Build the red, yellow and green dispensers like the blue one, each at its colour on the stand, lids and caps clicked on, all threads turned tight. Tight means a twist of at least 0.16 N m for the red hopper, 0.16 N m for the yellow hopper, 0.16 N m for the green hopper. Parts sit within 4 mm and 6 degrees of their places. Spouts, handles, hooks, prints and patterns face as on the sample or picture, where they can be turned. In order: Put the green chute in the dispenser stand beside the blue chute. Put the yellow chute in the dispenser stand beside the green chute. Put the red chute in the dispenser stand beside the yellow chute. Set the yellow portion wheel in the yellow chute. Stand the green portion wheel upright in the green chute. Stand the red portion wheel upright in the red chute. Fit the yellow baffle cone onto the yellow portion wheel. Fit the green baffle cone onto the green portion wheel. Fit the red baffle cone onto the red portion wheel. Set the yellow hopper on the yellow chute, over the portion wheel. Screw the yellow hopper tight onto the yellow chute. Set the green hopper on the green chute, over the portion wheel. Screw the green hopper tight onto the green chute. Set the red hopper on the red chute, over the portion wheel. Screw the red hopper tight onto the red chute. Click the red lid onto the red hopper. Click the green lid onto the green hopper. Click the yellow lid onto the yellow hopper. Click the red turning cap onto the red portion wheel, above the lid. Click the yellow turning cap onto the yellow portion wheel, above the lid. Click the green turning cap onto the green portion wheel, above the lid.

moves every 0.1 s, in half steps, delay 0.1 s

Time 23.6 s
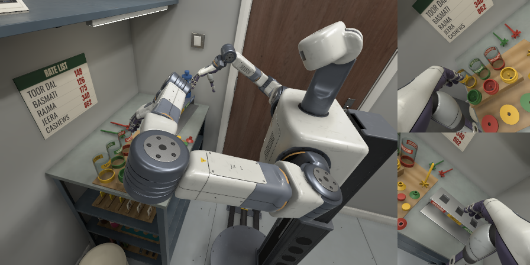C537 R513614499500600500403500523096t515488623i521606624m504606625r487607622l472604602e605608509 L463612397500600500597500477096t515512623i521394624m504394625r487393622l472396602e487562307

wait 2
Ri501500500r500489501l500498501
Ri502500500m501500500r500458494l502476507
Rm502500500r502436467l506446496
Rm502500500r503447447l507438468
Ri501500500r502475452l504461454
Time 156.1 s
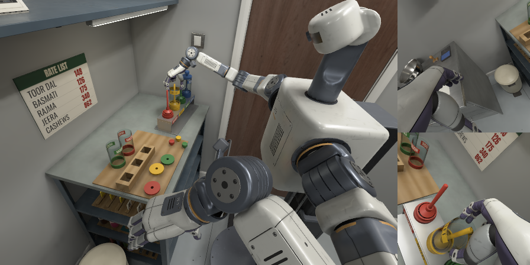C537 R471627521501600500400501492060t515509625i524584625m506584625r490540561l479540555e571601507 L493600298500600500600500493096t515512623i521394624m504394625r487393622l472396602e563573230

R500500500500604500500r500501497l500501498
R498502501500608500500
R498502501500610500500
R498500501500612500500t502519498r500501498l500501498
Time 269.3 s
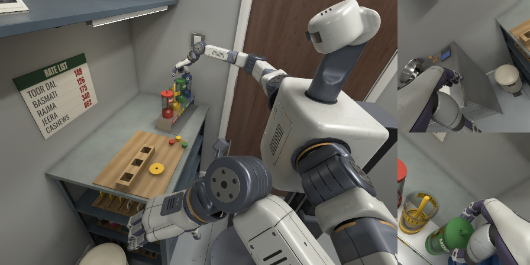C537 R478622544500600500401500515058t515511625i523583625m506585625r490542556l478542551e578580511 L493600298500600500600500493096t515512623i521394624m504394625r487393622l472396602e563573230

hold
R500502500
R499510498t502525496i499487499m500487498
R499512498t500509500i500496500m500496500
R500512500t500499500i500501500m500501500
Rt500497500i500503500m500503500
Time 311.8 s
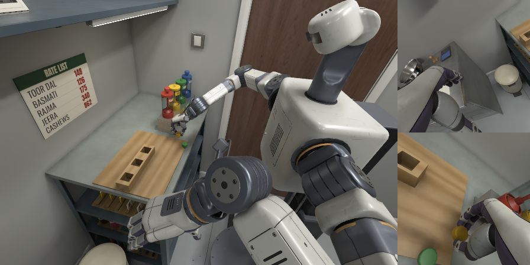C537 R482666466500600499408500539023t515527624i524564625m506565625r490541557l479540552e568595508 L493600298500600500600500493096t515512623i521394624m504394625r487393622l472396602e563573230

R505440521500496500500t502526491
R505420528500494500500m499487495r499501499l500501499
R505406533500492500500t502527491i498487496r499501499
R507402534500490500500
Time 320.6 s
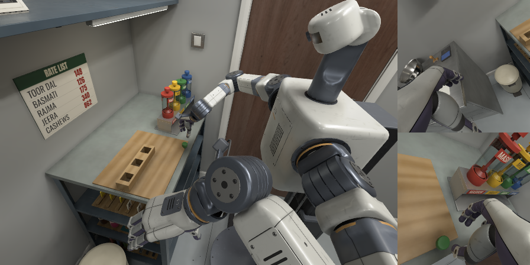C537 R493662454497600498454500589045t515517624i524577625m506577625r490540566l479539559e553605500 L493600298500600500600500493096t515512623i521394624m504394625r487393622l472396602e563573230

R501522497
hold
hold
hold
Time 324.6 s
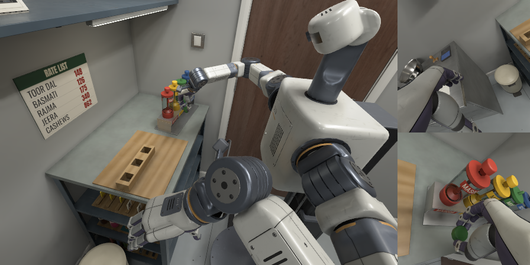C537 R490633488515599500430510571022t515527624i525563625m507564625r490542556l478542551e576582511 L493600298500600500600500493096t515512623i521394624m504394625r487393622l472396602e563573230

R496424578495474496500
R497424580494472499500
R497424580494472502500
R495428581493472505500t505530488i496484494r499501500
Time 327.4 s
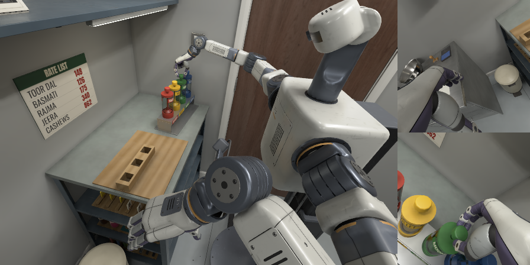C537 R478615544499600499401499516022t516527624i524564625m507564625r490543556l478542551e577579511 L493600298500600500600500493096t515512623i521394624m504394625r487393622l472396602e563573230

R500508500
hold
hold
hold
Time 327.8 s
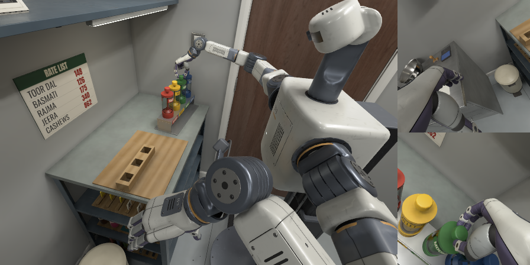C537 R478616544499600499401499516022t516527624i524564625m507564625r490543556l478542551e577579511 L493600298500600500600500493096t515512623i521394624m504394625r487393622l472396602e563573230

R500518500
R500530500
R501540502
R499550503501498497500
R498550504
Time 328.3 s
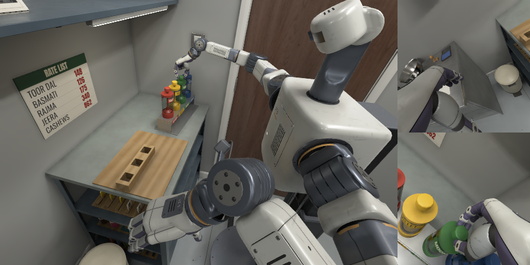C537 R479617544496600500401496516022t516527624i524564625m507564625r490543556l478542551e578579511 L494600297500600500600500493096t515512623i521394624m504394625r487393622l472396602e563573230

hold
R498538504
R498526504
R498514504
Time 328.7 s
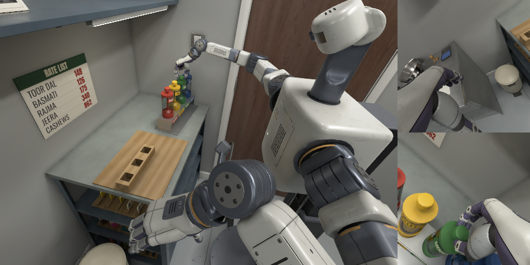C537 R479617544497600500401497515022t515527624i524564625m507564625r490543556l478542551e578579511 L494600297500600500600500493096t515512623i521394624m504394625r487393622l472396602e563573230

R498500504
R498490501
R498484501
R500484500
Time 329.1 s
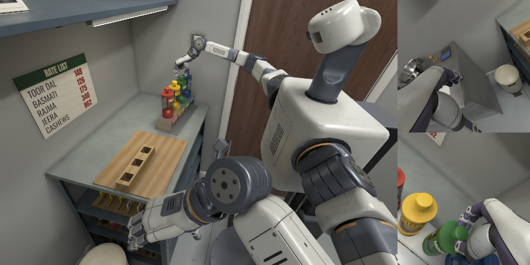C537 R478616544499600499401499515022t515526624i524564625m507564625r490543556l478542551e577579511 L493600299500600500600500493096t515512623i521394624m504394625r487393622l472396602e563573230

hold
hold
R500500500
hold
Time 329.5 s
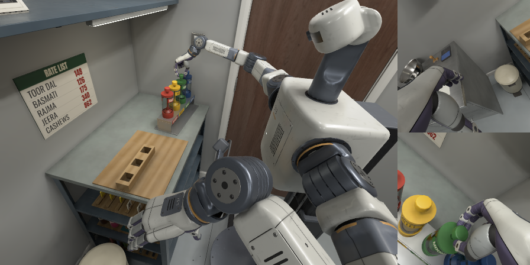C537 R478614544499600500401499515022t515526624i524564625m507564625r490543556l478542551e577579511 L493600298500600500600500493096t515512623i521394624m504394625r487393622l472396602e563573230

R500502500
R500506500
R500510500t501519494i498490497m499491496
R500512500t500503500i500498500m500498500
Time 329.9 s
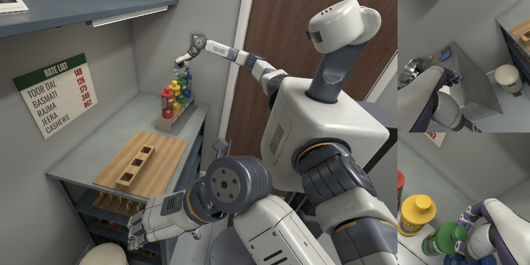C537 R478615544499600500401499515022t515526624i524564625m507564625r490543556l478542551e577579511 L493600298500600500600500493096t515512623i521394624m504394625r487393622l472396602e563573230

R500510500t500498500i500502500m500502500
Rt500497500i500504500m500504500
Rt500494500i500508500m500509500r500499501l500499501
R500502500t500490500i500512500m500513500r500500503
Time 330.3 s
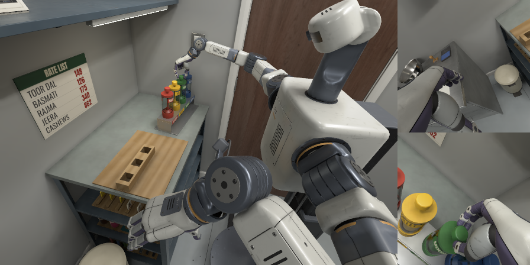C537 R478617544499600500401499515028t515523624i524567625m506567625r490543556l478542551e578579511 L493600298500600500600500493096t515512623i521394624m504394625r487393622l472396602e563573230

Rt500494500i500509500m500510500r500499504l501498505
Ri499504500m500504500r500499503l501499503
R500496500t500501500r500498506l501498504
R500484500l501500504
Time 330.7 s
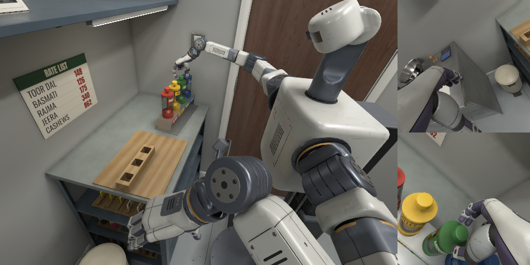C537 R478617544499600500401499515045t515516624i524577625m507577626r490542560l478540555e578579511 L493600298500600500600500493096t515512623i521394624m504394625r487393622l472396602e563573230

R500466500r500499505
R500448500r500500502l500500503
R500438500r500500501
R500436500r500500501
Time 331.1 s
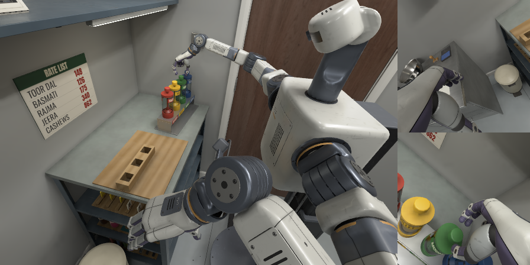C537 R478609544499600500401499515044t515517624i523576625m507577626r490540565l479539559e576579511 L493600298500600500600500493096t515512623i521394624m504394625r487393622l472396602e563573230

R499442498
R499456498
R500472500
R500486500
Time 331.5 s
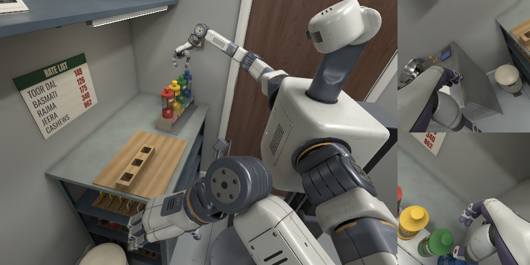C537 R478598544499600500401499515044t515517624i523576625m507577626r490540566l478539560e572578510 L493600298500600500600500493096t515512623i521394624m504394625r487393622l472396602e563573230

hold
hold
hold
hold
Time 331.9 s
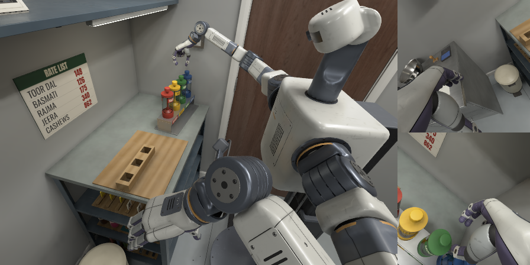C537 R478597544499600500401499515044t515517624i523576625m507577626r490540566l478539560e572578510 L493600298500600500600500493096t515512623i521394624m504394625r487393622l472396602e563573230

hold
hold
hold
hold
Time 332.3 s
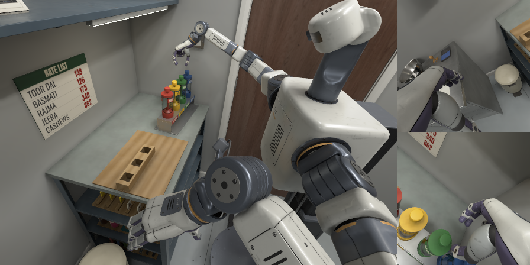C537 R478597544499600500401499515044t515517624i523576625m507577626r490540566l478539560e572578510 L493600298500600500600500493096t515512623i521394624m504394625r487393622l472396602e563573230

hold
hold
hold
hold
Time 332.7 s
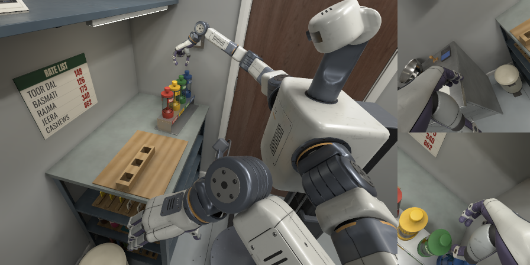C537 R478597544499600500401499515044t515517624i523576625m507577626r490540566l478539560e572578510 L493600298500600500600500493096t515512623i521394624m504394625r487393622l472396602e563573230

done
